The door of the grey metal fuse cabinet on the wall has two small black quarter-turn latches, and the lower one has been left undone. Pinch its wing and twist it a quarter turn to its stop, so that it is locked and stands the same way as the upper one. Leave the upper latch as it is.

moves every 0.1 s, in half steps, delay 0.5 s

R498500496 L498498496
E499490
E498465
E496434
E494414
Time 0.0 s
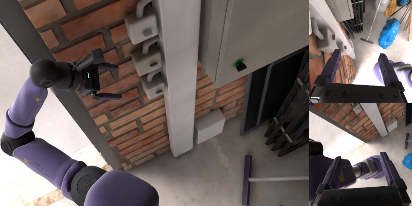C565 R540682270467564570592539508068e542691200 L463698350575563518513513402068e398709316

E494413
E495435
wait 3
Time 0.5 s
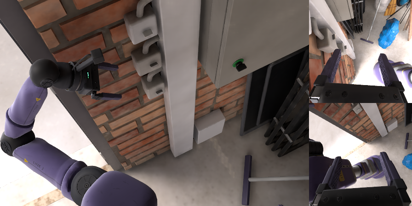C565 R539682270467564569592539508068e542691200 L463698350575563518513513402068e398709316

hold
hold
hold
L503500498500500500462
L522506502500504504500
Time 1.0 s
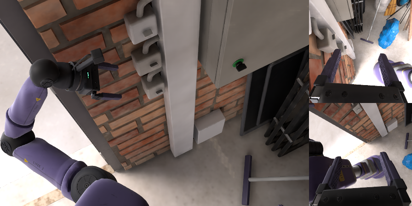C565 R539682270467564569592539508068e542691200 L463698350575563518513513402068e398709316

L544514505501508506500
L569522509503512510500
L586526511505512513500
L594526509509508516500
L595524506512502518500
L591520502518494520500
L587516500525490520500
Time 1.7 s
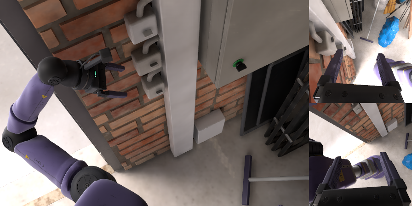C565 R539682270467564569592539508068e542691200 L469700351574565516509513401054e400707319

L579510497527486519500
R498498497 L569504496526482518500
Re501500506 L559502495526482518500e609506524
L551500492528482517500
L543496492528480514500
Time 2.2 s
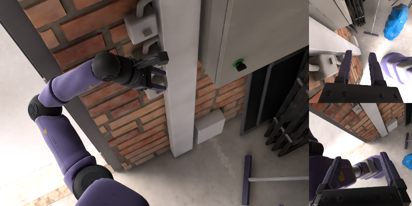C565 R540682270467564569592539508068e542691200 L492707355564575517501521402030e418702336

L541494491527480515500e586488493
L539494492527480515500e578480488
L536494494527480515500e562462484
L533492493527480515500e553452480
L529490495527480515500e552448473
